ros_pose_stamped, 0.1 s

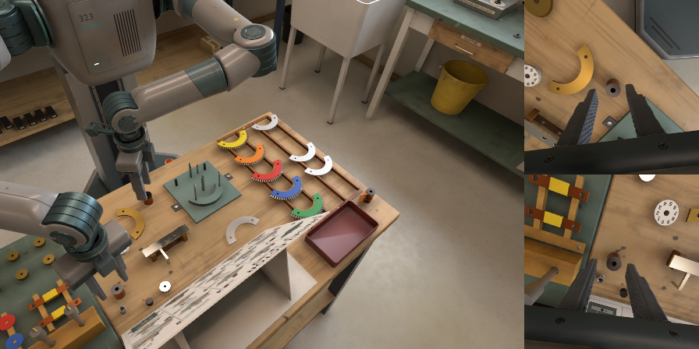R 658 -327 64, 0 0 -100, -18 98 0, 44. L 465 -142 63, 0 0 -100, -77 64 0, 44. Base. Camera 1067 -339 821, -44 48 -76, 66 75 9
right_pose: {position: {x: 0.6583, y: -0.3267, z: 0.0637}, orientation: {x: 0.088, y: -0.996, z: 0.000, w: 0.002}}
right_gripper: {position: 0.0445}
left_pose: {position: {x: 0.4652, y: -0.1418, z: 0.0634}, orientation: {x: 0.423, y: -0.906, z: 0.000, w: 0.001}}
left_gripper: {position: 0.0438}
base: {forward: 0.0000, left: 0.0000, turn_left: 0.000}

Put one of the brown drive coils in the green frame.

right_pose: {position: {x: 0.6582, y: -0.3264, z: 0.0639}, orientation: {x: 0.088, y: -0.996, z: 0.000, w: 0.002}}
left_pose: {position: {x: 0.4651, y: -0.1409, z: 0.0611}, orientation: {x: 0.423, y: -0.906, z: 0.000, w: 0.001}}
